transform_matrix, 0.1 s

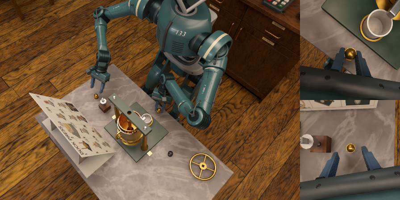R 467 -205 59, 47 11 -87, 24 -97 0, 55. L 286 130 27, 38 18 -91, 44 -90 1, 26. Base. Camera 782 502 1178, -38 -34 -86, -72 70 4
right matrix: 0.849 0.235 0.474 0.467 0.207 -0.972 0.113 -0.205 0.487 0.002 -0.873 0.059; gripper: 0.055
left matrix: 0.812 0.443 0.379 0.286 0.404 -0.896 0.181 0.130 0.420 0.006 -0.907 0.027; gripper: 0.026
base: 0.000 0.000 0.000

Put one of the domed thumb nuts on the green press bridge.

right matrix: 0.849 0.235 0.474 0.467 0.207 -0.972 0.113 -0.205 0.487 0.002 -0.874 0.059
left matrix: 0.829 0.404 0.387 0.313 0.369 -0.915 0.164 0.126 0.420 0.006 -0.907 0.067; gripper: 0.021
